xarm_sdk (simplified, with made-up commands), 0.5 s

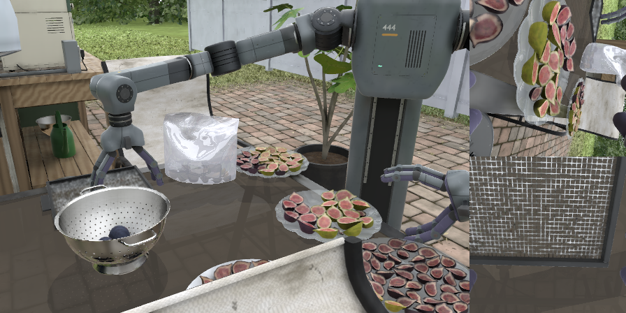R 575 -718 67, 1 0 -100, -73 69 -1, 151, tips 22 -88 176, 22 87 176, -22 88 176, -22 -88 176. L 539 2 86, -19 -88 -43, -10 -42 90, 144, tips 22 82 176, 22 -81 176, -22 -81 176, -22 82 176. Camera 1460 -146 547, -89 -26 -37, -28 96 0
right.set_servo_cartesian([575.1, -717.8, 66.7, -179.7, 0.1, -133.4])
right.set_gripper_position(850)
right.move_thumb(22.1, -87.8, 175.9)
right.move_index(22.1, 87.0, 175.8)
right.move_middle(-22.1, 87.8, 175.6)
right.move_ring(-22.1, -88.0, 175.8)
left.set_servo_cartesian([539.1, 2.2, 86.1, 115.3, -0.4, -12.2])
left.set_gripper_position(809)
left.move_thumb(22.1, 82.0, 175.8)
left.move_index(22.1, -81.2, 176.0)
left.move_middle(-22.1, -80.8, 176.5)
left.move_ring(-22.1, 81.6, 175.9)

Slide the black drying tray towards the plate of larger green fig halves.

right.set_servo_cartesian([555.9, -620.3, 47.9, -179.7, 0.1, -121.5])
right.move_thumb(22.1, -87.7, 176.1)
right.move_index(22.1, 88.1, 175.3)
right.move_middle(-22.1, 88.1, 175.1)
right.move_ring(-22.1, -88.5, 175.2)
left.set_servo_cartesian([538.7, 3.4, 78.5, 115.2, -0.3, -12.1])
left.set_gripper_position(849)
left.move_thumb(22.1, 82.3, 176.0)
left.move_index(22.1, -93.7, 171.4)
left.move_middle(-22.1, -95.3, 171.0)
left.move_ring(-22.1, 81.9, 176.5)
